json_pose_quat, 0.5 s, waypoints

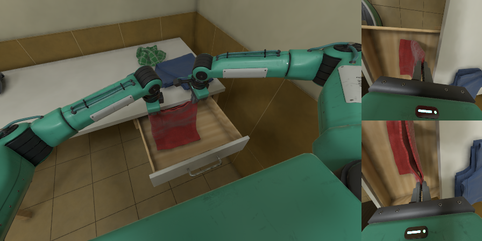R 608 -268 902, 23 1 -97, 97 5 23, 4. L 602 -75 904, 24 -1 -97, 97 -7 24, 5. Base. Head -20 52. Camera 127 -28 1426, 58 -21 -79, -34 -94 0
{"right": {"position": [0.608, -0.268, 0.902], "rotation": [0.080, 0.684, 0.720, 0.084], "gripper": 0.004}, "left": {"position": [0.602, -0.075, 0.904], "rotation": [0.086, 0.727, 0.676, 0.082], "gripper": 0.005}, "base": [0.000, 0.000, 0.000], "head": [-0.350, 0.899]}

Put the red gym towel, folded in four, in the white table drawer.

{"right": {"position": [0.698, -0.264, 0.828], "rotation": [0.053, 0.686, 0.723, 0.056]}, "left": {"position": [0.691, -0.071, 0.829], "rotation": [0.057, 0.730, 0.679, 0.055]}, "head": [-0.348, 0.899]}
